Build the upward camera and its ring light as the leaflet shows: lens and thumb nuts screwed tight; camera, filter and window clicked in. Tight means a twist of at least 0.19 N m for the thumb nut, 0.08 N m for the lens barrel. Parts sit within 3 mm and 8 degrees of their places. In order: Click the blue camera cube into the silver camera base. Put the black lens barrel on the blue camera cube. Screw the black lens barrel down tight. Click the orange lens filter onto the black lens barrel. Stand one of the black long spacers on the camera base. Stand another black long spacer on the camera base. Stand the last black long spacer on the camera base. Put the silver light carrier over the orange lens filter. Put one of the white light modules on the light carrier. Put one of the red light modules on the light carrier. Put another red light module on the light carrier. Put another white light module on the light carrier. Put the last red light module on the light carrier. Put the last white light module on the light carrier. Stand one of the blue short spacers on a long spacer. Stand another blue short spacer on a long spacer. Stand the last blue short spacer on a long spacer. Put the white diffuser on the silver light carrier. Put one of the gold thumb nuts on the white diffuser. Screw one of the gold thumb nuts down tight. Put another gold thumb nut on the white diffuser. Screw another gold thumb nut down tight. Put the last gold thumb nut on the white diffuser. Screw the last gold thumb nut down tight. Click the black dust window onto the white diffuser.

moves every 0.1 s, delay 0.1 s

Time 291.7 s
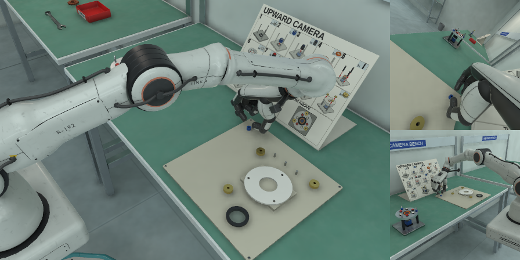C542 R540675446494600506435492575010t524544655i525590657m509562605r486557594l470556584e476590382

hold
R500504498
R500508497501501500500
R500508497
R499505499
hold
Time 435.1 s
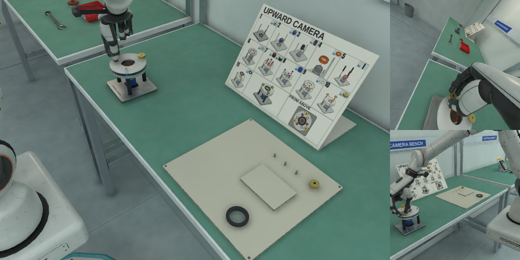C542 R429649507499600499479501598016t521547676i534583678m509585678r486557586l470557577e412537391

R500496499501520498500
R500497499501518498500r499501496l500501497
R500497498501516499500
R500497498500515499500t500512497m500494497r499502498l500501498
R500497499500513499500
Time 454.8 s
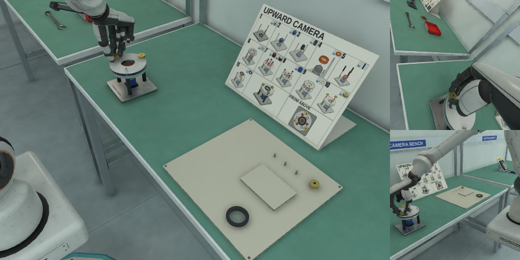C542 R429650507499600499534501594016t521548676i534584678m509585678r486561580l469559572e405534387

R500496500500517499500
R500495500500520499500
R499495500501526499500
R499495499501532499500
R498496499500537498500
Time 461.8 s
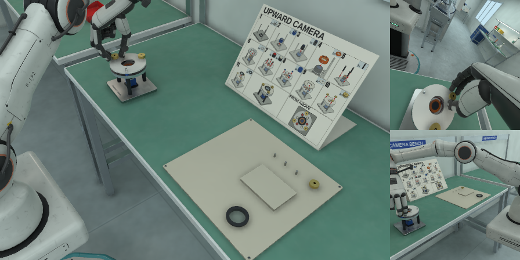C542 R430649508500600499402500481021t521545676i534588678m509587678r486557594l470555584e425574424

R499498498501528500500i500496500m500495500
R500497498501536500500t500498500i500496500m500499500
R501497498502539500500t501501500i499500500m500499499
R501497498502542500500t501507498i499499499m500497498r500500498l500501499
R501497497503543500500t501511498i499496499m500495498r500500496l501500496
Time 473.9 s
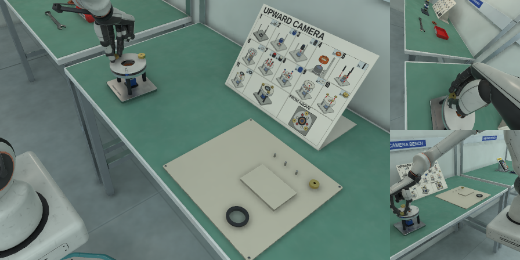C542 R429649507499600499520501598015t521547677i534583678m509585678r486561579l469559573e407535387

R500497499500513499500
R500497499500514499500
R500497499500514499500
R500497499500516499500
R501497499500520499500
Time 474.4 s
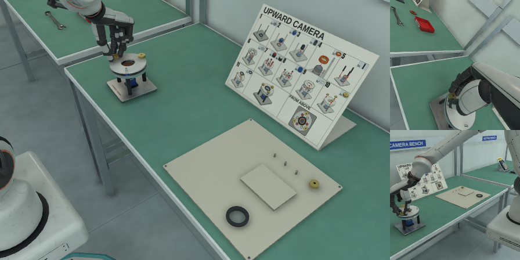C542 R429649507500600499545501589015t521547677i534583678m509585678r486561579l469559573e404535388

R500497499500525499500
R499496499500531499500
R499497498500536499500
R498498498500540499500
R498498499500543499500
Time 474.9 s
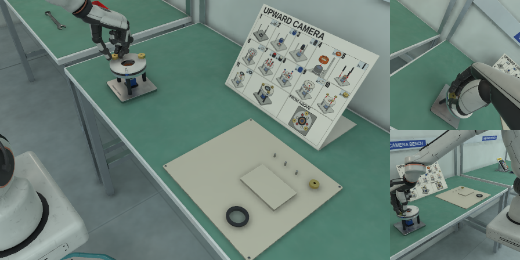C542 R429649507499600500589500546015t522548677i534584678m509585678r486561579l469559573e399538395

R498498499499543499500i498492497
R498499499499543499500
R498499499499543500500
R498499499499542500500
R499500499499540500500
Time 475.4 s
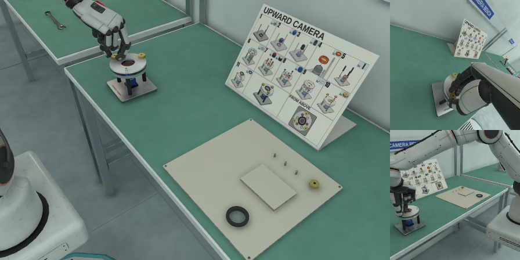C542 R429649508501600501594499466015t522548677i534584678m509585679r486561579l469559573e396554415

R499501499499539501500
R500501499499536502500
R500501499499532502500
R501501498499528501500
R501501497499521501500
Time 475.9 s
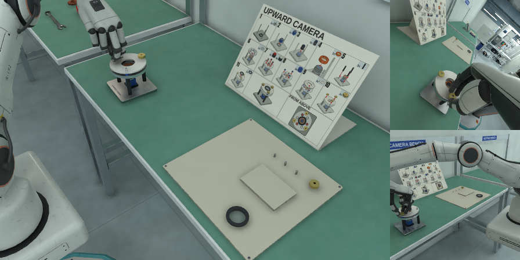C542 R430648508502600500554499416015t521548677i534583678m509585679r486561579l469559573e401578430

R500501497500511502500
hold
hold
hold
Rt501507498i499496499m500496498
R499500498499499500500t500501500i500499500m500499500
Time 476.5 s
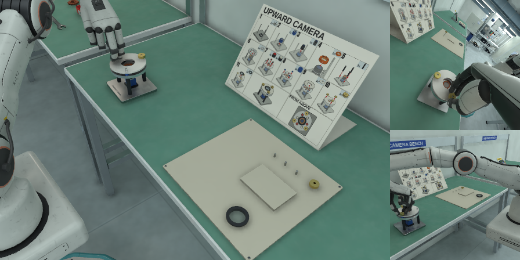C542 R430649508500600500545500411015t522548677i534583678m509585678r486561579l469559573e402582432

R499498498499491500500t500499500i500501500m500501500
R498497499500481500500t500499500i500502500m500502500
R498496499501475500500t500499500i500502500m500503500
R498495499501472500500t500498500i500502500m500503500
R498496498500470500500t500495500i500506500m500505500r500499502l501498503
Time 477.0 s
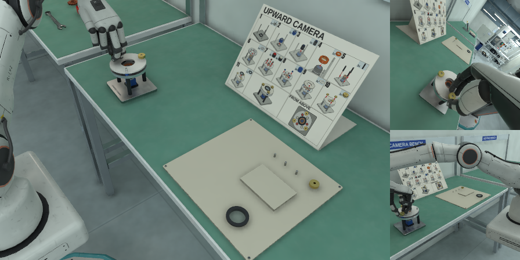C542 R430648508500600499570499428020t522545677i534586678m509588678r486561579l469559573e399568425

R498498498500468500500r500499505l501497504
R499500498501467500500t500498500r500496507l501498507
R500501498501468500500r500498508
R499500498501480500500r500499506l500500503
R499498499501493500500r500501505l500500502
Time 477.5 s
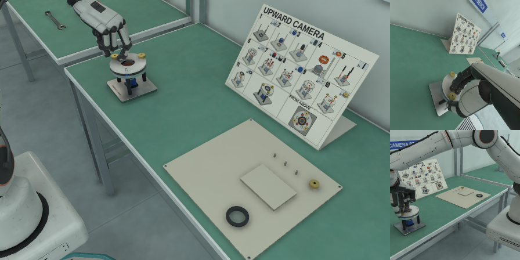C542 R429649507500600499598500478029t522541677i534592678m509592678r486557589l469556580e396552413

Rr500500503l500500502
Rr500500503l501500502
Rt500505500i500497500m500496500l501499503
R501499499t500507500i500494500m500494500
Rt500506500m500494500
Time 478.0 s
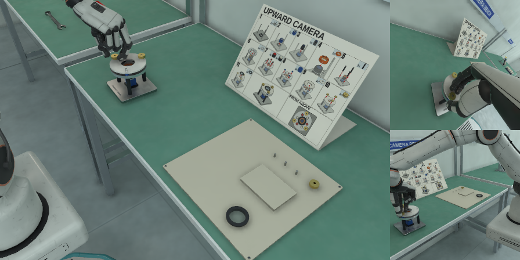C542 R429649508500600500598500480025t522544677i534590678m509590679r486557594l470556584e396551412

R501499498501500500500t500506500i500494500m500494500
R500499498501502500500t500501499i500494500m500498499
R500499498500515500500i500497500
R499500499500528500500t500508498i499498499m500496498r500500499l500500499
R499501500500533500500t501513497i498497498m500495498r500500496l501501497
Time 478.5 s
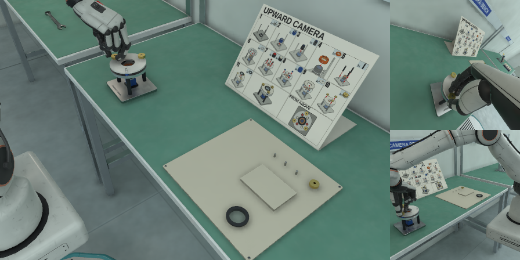C542 R430649508500600501594500466017t521546677i535584679m509585678r486557594l470555584e397557417

R500501499500533501500t502516496i498494497m500492497l501501496
R501502499500532501500t502514496r500500496l501501496
R501502498499530501500i499493498r500500496l501501496
R501501498499526501500r500500496
R501501497500522500500r500501496l500501497
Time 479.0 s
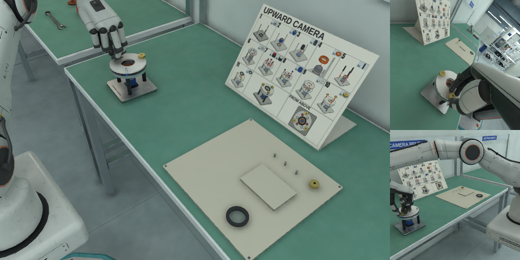C542 R430648508500600500559500419014t521549677i534584678m509585678r486557588l470557578e401577430

R501502497500513500500r500501496l500501497
hold
R501501498r499501496l500501497
hold
hold
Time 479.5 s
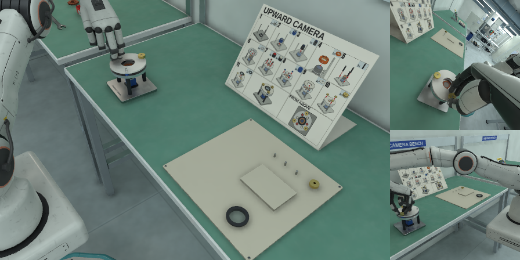C542 R430648508500600501545500411014t521548677i534583678m509585678r486559582l469559574e403582432

Rt501511497i499496498m500495498r500501499
R501501498500499500500t500504499i500499499m500498499r500501500
R500499498499490500500t500499500i500501500m500501500r500500501l500500501
R499498498499479500500t500499500i500501500m500501500
R499497499500472500500t500499500i500502500m500502500
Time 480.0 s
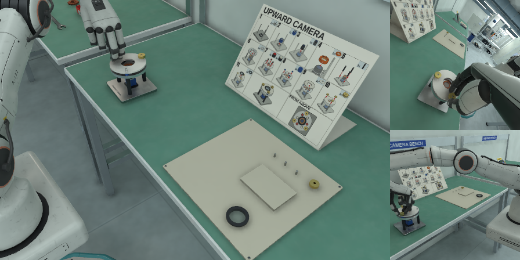C542 R430648508500600499554500416017t521547677i534585678m509585678r486559581l469559573e401576430

R498496499501468500500t500498500i500502500m500503500
R498495498501465500500t500495500i500505501m500506500r500499502l501499501
R498495497501463499500i500505501r500497504l500499502
R499496497501461499500i500504500r500499508l501497505
R499497498501461500500r500500507l501497505
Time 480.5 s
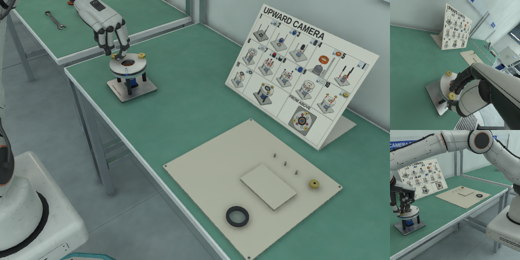C542 R429648508500600499594500467028t521541677i534590679m509592678r486556585l469558576e397553414

R499498498501461500500m500499500r500501505l501497505
R500499497501460499500r500500503l501499503
R501500497501460500500i499500500r500500503l501500503
R501502498501461500500
R501501498502475500500l500501502
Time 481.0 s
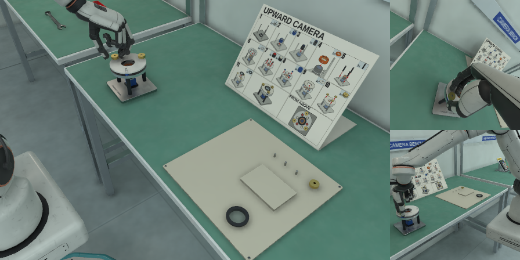C542 R429649507500600499592500540029t521541677i534591678m509591678r486557593l470555583e399539396

R500499498502491500500
hold
R500498499501500500500l500500501
hold
R501499499
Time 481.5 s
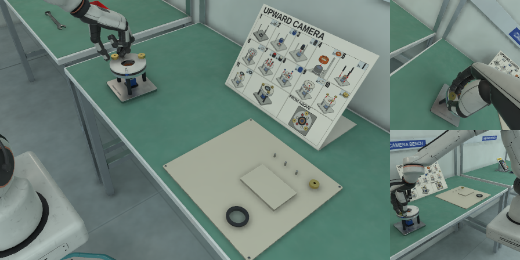C542 R429649507500600500584500554029t521541677i533591678m509591678r486557594l470555585e399537394

R501500499
R501501499500500501500
hold
hold
R500499499
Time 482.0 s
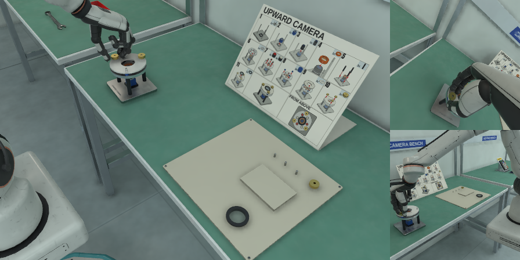C542 R430650507499600500584500554029t521541677i533591678m509591678r486557594l470555585e400538394

hold
Rt500504500i500498500m500497500
R500499499t500507500i500495500m500495500
Rm500495500
Rt500501500i500495500m500495500
Ri500495500m500495500
Ri500495500m500499500
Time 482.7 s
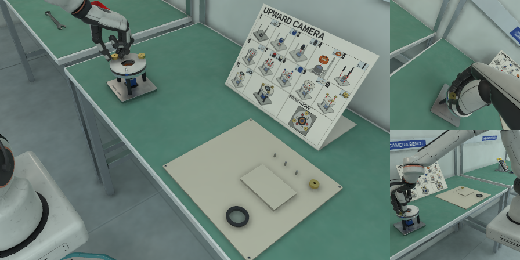C542 R430650507500600500584500554019t521545677i533586678m509585679r486557594l470555585e400538394

Rt501510497i500498499m500497498l501500499
Rt502525492i498492496m499490495r500501497l501501497
Rt503532489i498488495m499486494r500500496l501501496
Rr500500496l501501496
Rt504533488i497486495m499485493r500500496l501501496
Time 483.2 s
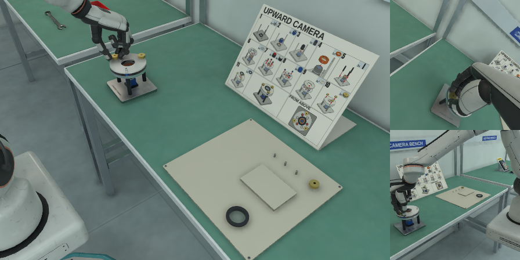C542 R429650507500600500584500554015t521548677i534584677m509584678r486557590l470556581e400538394

Rt504536485i497484494m499483492r500500496l500501497
R501498499500502500500t505540483i496482493m499482491r500501496l500500497
R500498499500515500500r499501496l500501497
R500498500500530500500i496481493r499501496l500501497
R500499500500536500500r500501496l500501497
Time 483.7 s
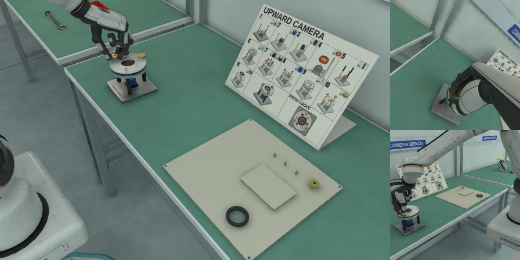C542 R429650507499600500592500540013t521549676i533584678m508583677r486558584l470558576e398541399

R500499500500538500500
R501499500499538500500r500502498l500501498
R502499501499536500500
R502499500499524500500
Rt505539483r499502499
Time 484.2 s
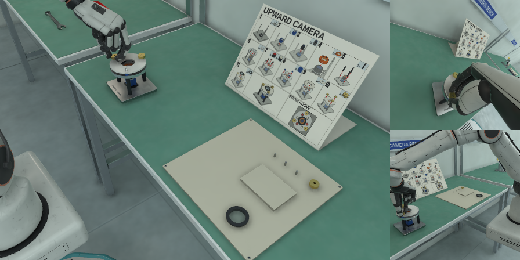C542 R429650508500600501596500473013t521549676i533583678m508583677r486560580l469559572e397553414

hold
hold
R501499499500511500500
R501499499500523500500
R501499499500527500500
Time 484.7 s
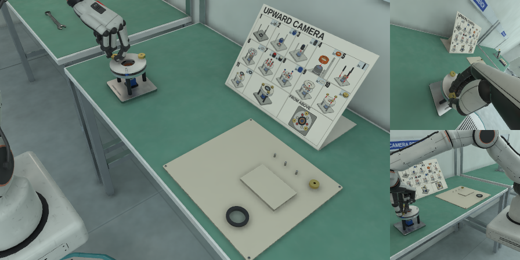C542 R429650508500600500591500459013t521549676i533584678m508583677r485561579l469559572e397559419

R502499499500524500500
R502499499500515501500
hold
hold
R501500499500513500500
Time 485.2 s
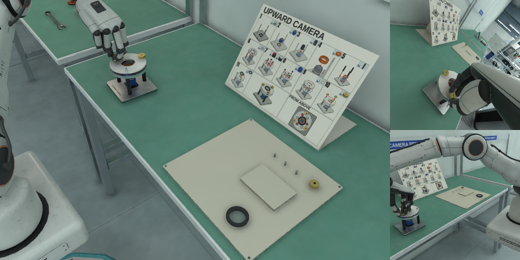C542 R430649508500600500576501435013t520549676i533583678m508584678r485561579l469559572e399566424

R501500499500525500500
R501500498500526500500
R502500497500523500500
R502500497500514501500
R501500498500505501500
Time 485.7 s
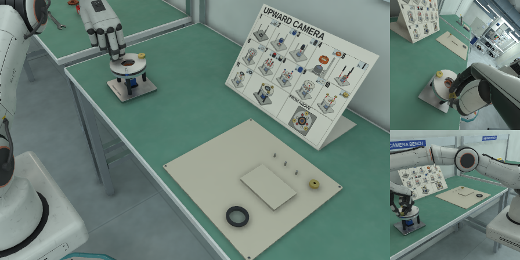C542 R430649508501600500547500411013t518549676i533583677m508584678r485561579l469559572e402582432

hold
hold
Rt506530489i497486495m500486494
R501499497500499500500t502510497i499495498m500495498
R500496498500489500500t500499500i500501500m500501500
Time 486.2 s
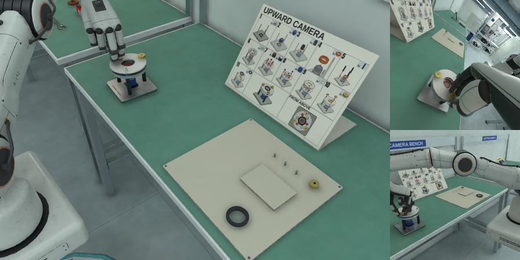C542 R430649508500600500545500411014t518548676i533583677m508584678r485561579l469559572e403583432

R499494499500479500500i500502500
R499493499501471500500t500499500i500502500m500502500
R498494499501467500500i500502500m500502500
R498495498501465500500t500495500i500505500m500505500r500499502l500499502
R498496498501463500500t501495500i500505500r500500505
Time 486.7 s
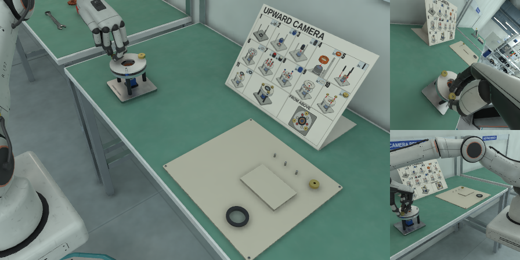C542 R430648508499600499581500442020t519546676i534586678m508587678r485561580l469559572e398562421

R499497497501461499500t502496500m501503500r500499506l501497507
R499497497501460499500t502499500r500499504l501499504
R499498497501461500500i500501500r500496506l501498507
R500499498501460500500t501500500r500497505l501499506
R501501498501459500500r500498505l501498504
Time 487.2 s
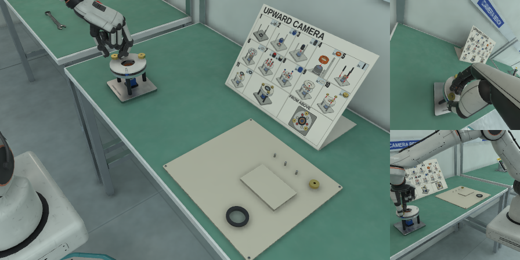C542 R429648507499600499599501513029t521541676i534591678m509591678r486558589l469556581e397543402

R501501498502462500500r500500503l501500502
R501500498502477500500r500500503
hold
R500499499501499500500r500500501
hold
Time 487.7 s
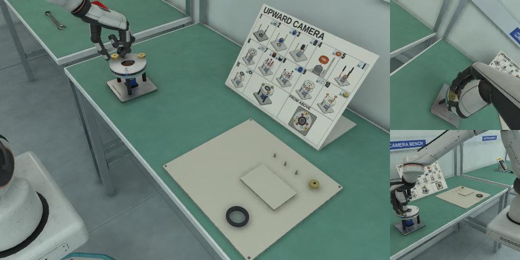C542 R430649507500600500584500554029t521541676i534591678m509591678r486557594l470555584e400538394

hold
R500499499t500503500i500499500m500497500
R500500499t500505500i500496500m500495500
Rm500495500
R500499498500502500500t500504500i500496500m500495500
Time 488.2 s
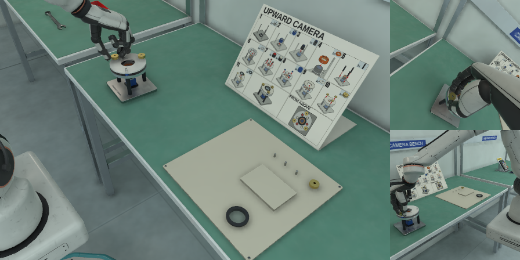C542 R430649507500600500584500554022t521545677i534589678m509587678r486557594l470555584e400538394

R499499498500512500500t500499500i500496500m500495500
R499499499500522500500m500498500
R500500500500526500500t501507498m500496498
R500500500500526500500t502522494i498492497m499489495r500501497l500501497
R499500499499516500500t504536487i497485494m499483491r500500496l501500496
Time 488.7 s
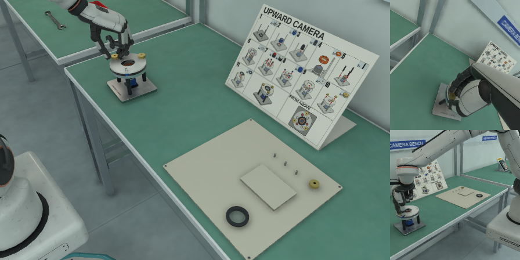C542 R430649507500600501597500525017t521546676i534585678m509584678r486557594l470555584e397542401

Rt506539484i497483493m499480490r500500496l501501496
Ri497482493m499479490r500500496l501501496
Rr500500496
R501500499500502500500r500501496l500501497
R501501499500514500500t506535486r500501496l500501497
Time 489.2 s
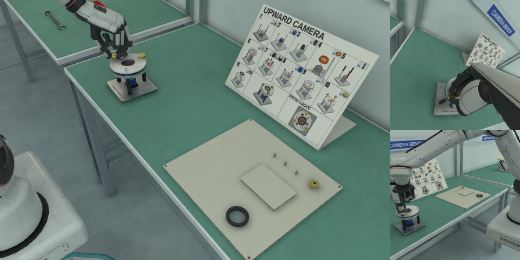C542 R429649507500600500599500515007t521555674i533582677m508583678r486557587l470557578e397544403

R500504500500523500500t504525489i498490496m500483491r500501496l500501497
R500504500499518500500t505526488i498489496m500482491r500501496l500501497
R500504499
Rt506527487m499481490r499502498l500501498
hold
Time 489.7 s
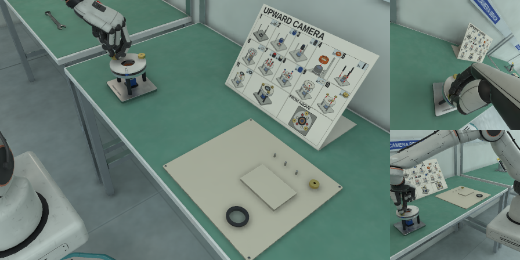C542 R430648507500600500600500491000t520559673i533577675m509583678r486559580l469559573e397548409

R500504499500500500500t505526489m498482490
Rt504516494i498496498m499488493r500500502l501499502
R500504499500498499500t503497501i500506501m500500498r500498509l501498503
R498501498500488496500t502484504i501513503m501508500r500498507l501497510
R497499498500477493500t502481504i501514503m500509501
R497499497500472495500t502479504m500508501r500500503
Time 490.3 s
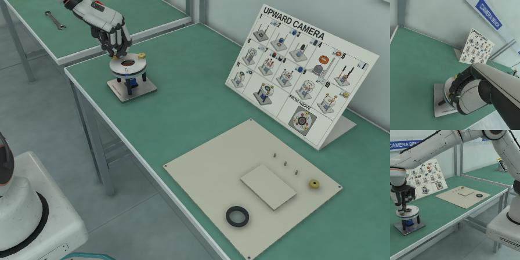C542 R429648508505600501599495509018t521550675i534589678m509589678r486558588l470556582e396545405

R499501497500471498500t501485502m500503500l500500503
R502500498501471500500t500498500i499500500r500500503
R502501498501473501500t499503500i500499500r500500503
R500501498501484500500t499504500r500500503
R500500498501494500500t500503500r500499502
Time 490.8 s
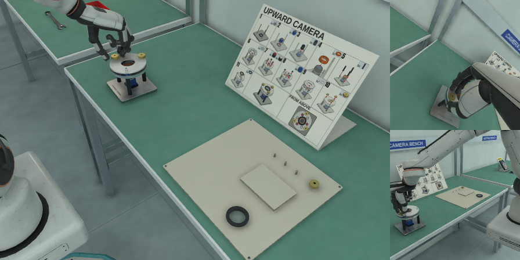C542 R429649507506600503585493553031t521540677i534591678m509592678r486558593l469556585e398537394

hold
hold
R501500498
R501502499
hold
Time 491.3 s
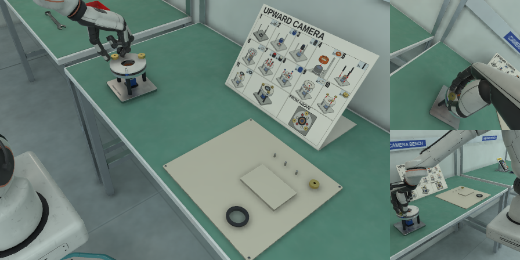C542 R430650507506600504584493554029t521541677i534591678m509592678r486557594l469556585e398537393

R500500499
hold
hold
Rt500506500i500494500m500495500
hold
Rt500506500i500494500m500495500
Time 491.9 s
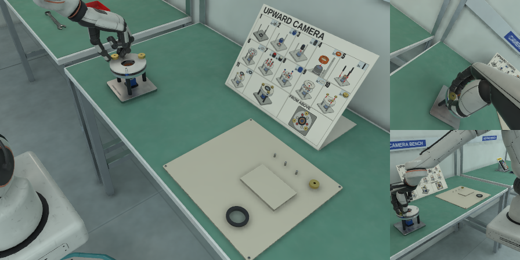C542 R430650507506600504584493554021t521545677i534587678m509588678r486557594l469556585e398537393

Rt500501499i500494499m500495500
Rt500500499i500499499m500495500
Rt500502499i499498499m500500499
Rt501518495i498492498m500495497r500501498l501500498
Rt503530491i497486496m499490495r500500496l501501496
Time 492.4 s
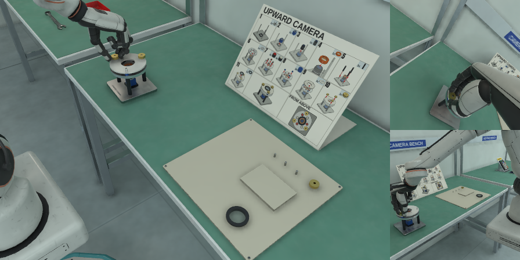C542 R430650507506600504584493554017t522546677i534584678m509585677r486557593l469556584e398537393

Rt503531489i497485495m499488495r500500496
Rt503533488i497483494m499486494r500500496l501501496
R501499499501506500500t503536485i497481493m500485493r500500496l501501497
R500499499500517500500t504540483i496480492m500483492r500501496l501501497
R500499499500525500500r500501496l500501497
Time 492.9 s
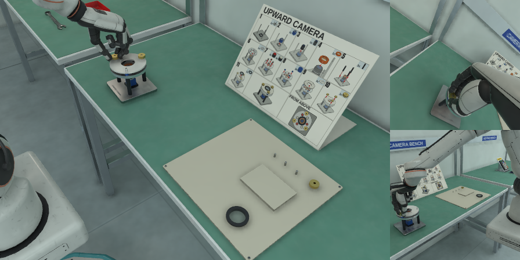C542 R429650507505600504590494543013t520549676i534583678m509584677r486557586l470558578e397539396

R501499500500528499500r500501496l500500497
R501499500499521499500r500501496l500501497
R501499499499510500500
Rt510540483m498481491r499501498l500501497
hold
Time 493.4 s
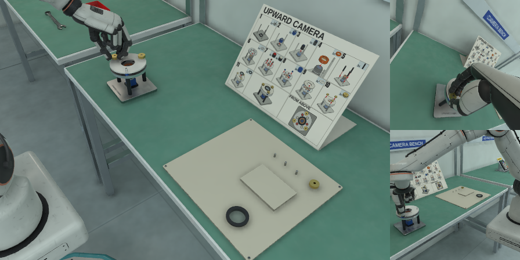C542 R429650508506600502599494514014t517549676i534582678m510585677r486559581l469559573e396544404

Rt511540483r499502498
R501499498500507500500
R501499499500520500500
R501499499500522500500
R501499499500512500500
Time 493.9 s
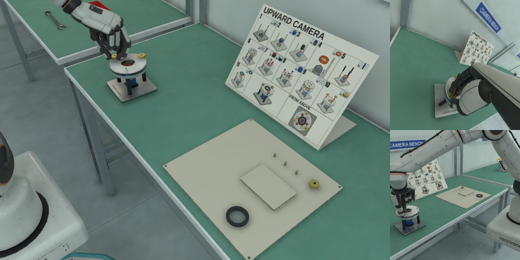C542 R429650508506600500600494493013t517549676i534582678m509585677r486560579l469560572e395549409

Rt512539483r500501500
hold
hold
R501498499500508499500
R501498499500515500500t513540483
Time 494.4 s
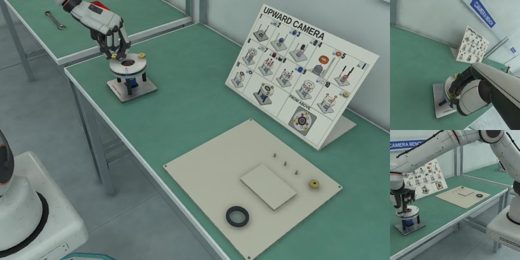C542 R429650508507600500599493486013t518549676i534582678m509585677r486561580l469560572e395551412

R501499499500511500500
hold
hold
R502499498500512500500
R502499499500521500500
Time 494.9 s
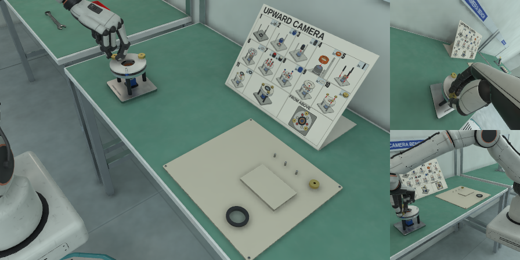C542 R429650508506600499595494470013t521548676i534582678m509585677r486561580l469560572e395556416

R501499499499515500500
R501499498500506500500
R501499498500502500500
hold
hold
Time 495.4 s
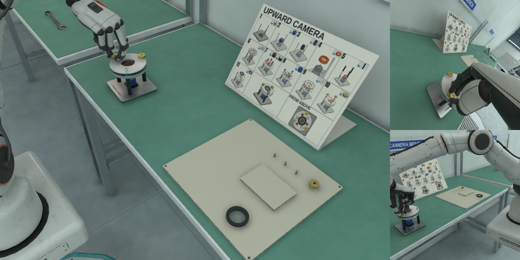C542 R429650508506600498590494457013t520549676i534582678m509585678r486561580l469560572e395560420

R501499498500512500500
R501499498500522500500
R501499498500516500500
R501499498500506500500
Rt512540483m499480490
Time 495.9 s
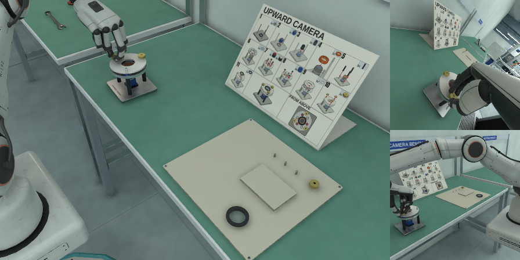C542 R430650508505600496579494440013t520549676i534581677m509585678r486561580l469560572e397568425

hold
R500499497500502500500
R499499497500508500500t498534485m498479489
R496499498500513500500t491523489i498484494m499484493
R495502499499510501500t491521490i498484494
